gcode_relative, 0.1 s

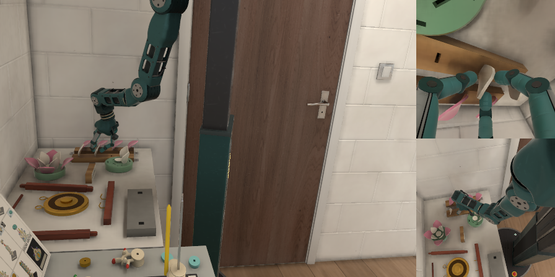R 421 -189 63, 40 -2 -91, 89 26 38, 28, tips 0 -22 152, 20 11 153, -19 11 153. Base. Camera -198 1366 699, 8 -94 -33, -99 -11 7

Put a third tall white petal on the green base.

G91 G1 X0.0 Y0.0 Z0.0 A0.0 B0.0 C0.0 S24.2
M100 (thumb) 0.0 2.0 0.0
M100 (index) -3.0 -2.3 0.0
M100 (middle) 2.3 -1.4 0.0
